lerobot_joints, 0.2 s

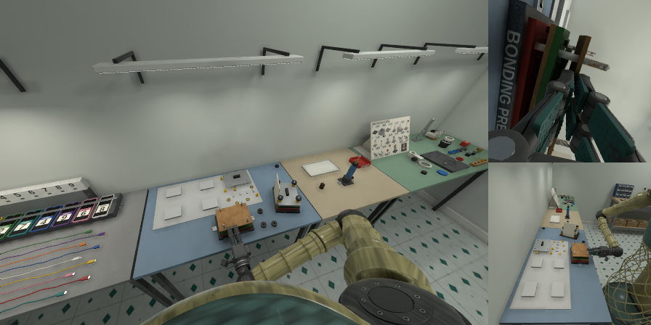R joints 41 44 75 128 -55 97 12, 527 -104 74, 100 -3 -5, 5 0 100, 4. Torso joints 720. Base. Camera 131 -28 829, 73 -25 -64, -32 -95 0
{"j1.pos": 41.2, "j2.pos": 44.4, "j3.pos": 74.9, "j4.pos": 128.2, "j5.pos": -55.2, "j6.pos": 96.5, "j7.pos": 12.0, "grip.pos": 4, "t1.pos": 720.3, "forward.pos": 0.0, "left.pos": 0.0, "turn_left.pos": 0.0}

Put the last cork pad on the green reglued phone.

{"j1.pos": 41.2, "j2.pos": 44.4, "j3.pos": 75.3, "j4.pos": 128.5, "j5.pos": -52.6, "j6.pos": 95.9, "j7.pos": 12.2, "grip.pos": 17, "t1.pos": 720.3, "forward.pos": -0.1, "left.pos": 0.0, "turn_left.pos": 0.0}
